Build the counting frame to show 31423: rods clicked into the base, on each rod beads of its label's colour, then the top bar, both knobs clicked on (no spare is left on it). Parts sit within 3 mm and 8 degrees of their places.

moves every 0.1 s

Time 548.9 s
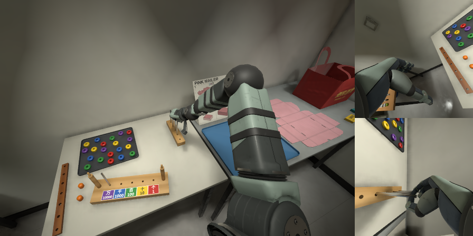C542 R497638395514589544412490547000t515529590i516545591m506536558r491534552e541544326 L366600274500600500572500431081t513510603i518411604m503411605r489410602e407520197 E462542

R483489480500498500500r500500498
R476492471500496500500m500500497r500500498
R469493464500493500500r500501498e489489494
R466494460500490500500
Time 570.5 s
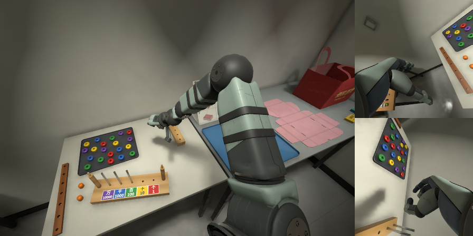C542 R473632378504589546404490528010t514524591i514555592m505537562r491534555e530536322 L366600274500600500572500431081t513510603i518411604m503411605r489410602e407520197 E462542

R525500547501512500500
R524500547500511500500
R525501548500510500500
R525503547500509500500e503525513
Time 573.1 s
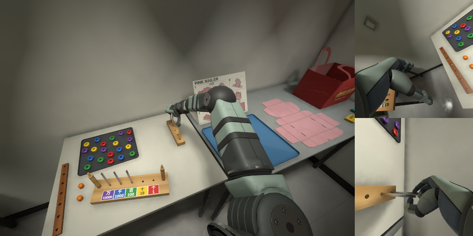C542 R490646414514589544412490547006t514526591i515553592m505537562r491534555e531561332 L366600273500600499572500431081t513510603i518411604m503411605r489410602e407520197 E462542

Ri501495500
Rt500502500i501495500
Ri500495500
Rt500503500i500495500
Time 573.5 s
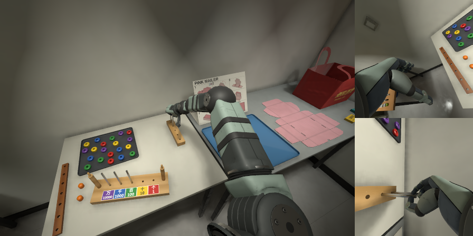C542 R490646414514589544412490547001t514529591i516547592m505537562r491534555e531561332 L366600273500600500572500431081t513510603i518411604m503411605r489410602e407520197 E462542

Rt500501500i500497500
R501494499t500501498i500498498
R501486499t501502498i501498498m500500498r500500498
R500481498t501505498i501496498m500500497
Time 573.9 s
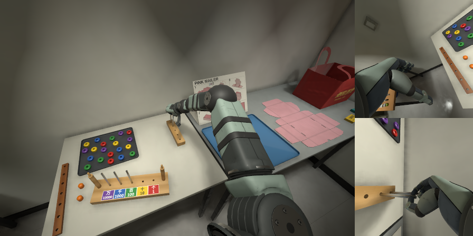C542 R491643414514589544412490547000t514529590i516545591m505537561r491534555e531560331 L366600273500600500572500431081t513510603i518411604m503411605r489410602e407520197 E462542

R499481497r500500497
R497483491t500504499m500500497
R494488482r500500498
R490491471m500500497r500500498
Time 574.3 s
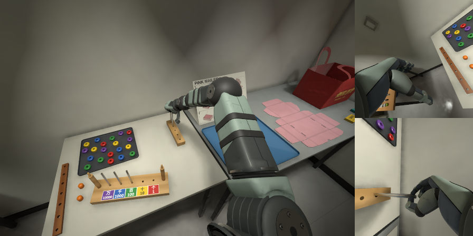C542 R489637410514589544412490547000t515529591i516545592m506537558r491534552e532552329 L366600273500600500572500431081t513510603i518411604m503411605r489410602e407520197 E462542

R486492461500501500500r500501498
R484493455500502500500e496476489
R482494451500502500500t501505498r500501499e494477488
R482496449499502499500i501495497m500501499r500501498e490480488
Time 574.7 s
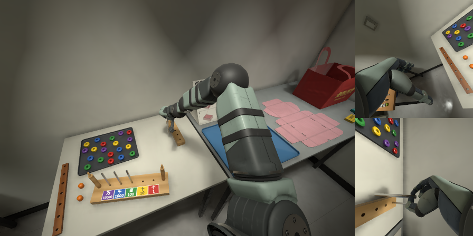C542 R483634392514588544414490549000t514529591i516545592m506537556r491535550e531541325 L366600274500600500572500431081t513510603i518411604m503411605r489410602e407520197 E462542

R482497449499503499500t501506497i501494496m500501498
R482498450500503500500t501507497r500501498
R481498450500503500500t501508496i501493496m500500498
R482499450500503500500
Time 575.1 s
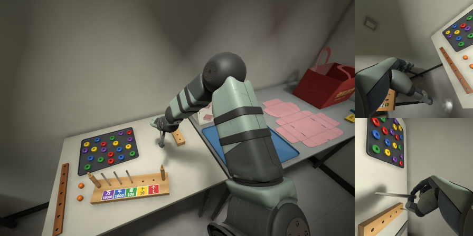C542 R475634371517589543416490553000t515529591i516545592m506538554r491536547e524534319 L366600274500600499572500431081t513510603i518411604m503411605r489410602e407520197 E462542

R482500450500503500500t501507497
R482500449t500504498i500496498
R483500450500502500500m500500501
R483501450499503500500r500499501
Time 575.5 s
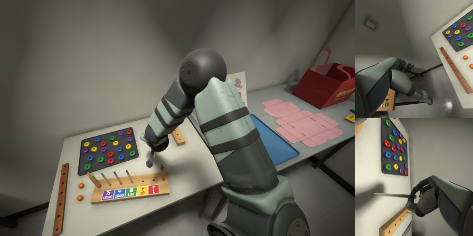C542 R468634350518588543417490556000t514529591i516545592m506538553r491536547e510530311 L366600274500600500572500431081t513510603i518411604m503411605r489410602e407520197 E462542

R482503449m500500502
R484504452500502500500t501504498
R486505457
R489506467
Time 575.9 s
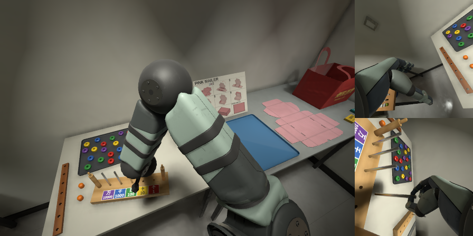C542 R461636330519588542419490558000t515529591i516545592m506538555r491535548e493531297 L366600274500600500572500431081t513510603i518411604m503411605r489410602e407520197 E462542

R493508477
R497507487
hold
R501500499
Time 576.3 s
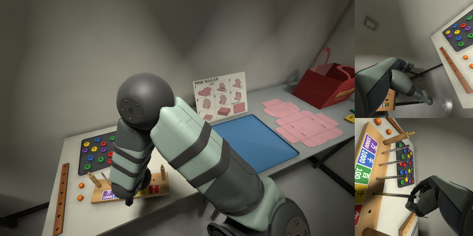C542 R458638323519589542419490558000t515529591i516545592m506538555r491535548e487534292 L366600274500600500572500431081t513510603i518411604m503411605r489410602e407520198 E462542

Re502501505
hold
hold
hold
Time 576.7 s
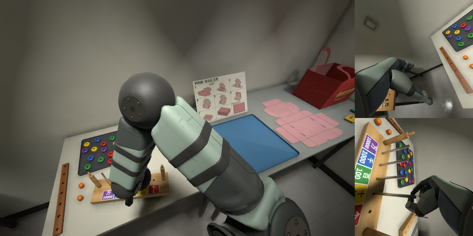C542 R458638323520589542419490558000t515529591i516545592m506538555r491535548e488534293 L366600274500600500572500431081t513510603i518411604m503411605r489410602e407520197 E462542

hold
hold
R503500501
hold
hold
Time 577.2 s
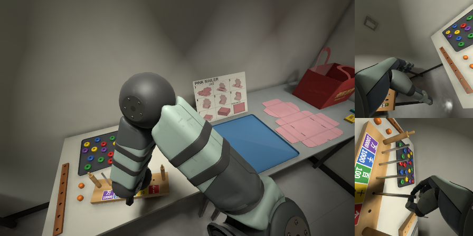C542 R459639323520589542419490558000t515529591i516545592m506538555r491535548e488534294 L366600274500600500572500431081t513510603i518411604m503411605r489410602e407520197 E462542

hold
R501501500
R501503500
R501503500
